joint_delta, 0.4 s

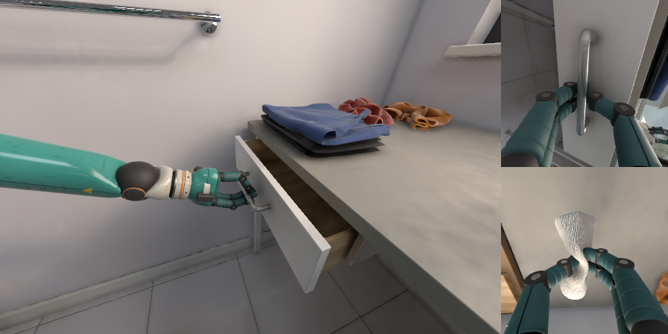R joints 137 109 -108 115 107 -88 -4, 403 -407 1000, 2 1 -100, 82 58 3, 3, tips 0 -15 145, 12 5 146, -12 6 146. L joints 47 59 -64 99 -138 -5 10, 501 103 709, 53 -76 -37, 21 -31 93, 0, tips 0 2 142, 12 -1 144, -12 -1 144. Torso joints 423. Base. Head 14 32. Camera 189 22 977, 83 21 -52, 25 -97 0

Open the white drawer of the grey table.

R501500501501500499501497t500532481i500475486m500475486 L477552492530506476498500t500477484i500518489m500518489 B500500500 E500500
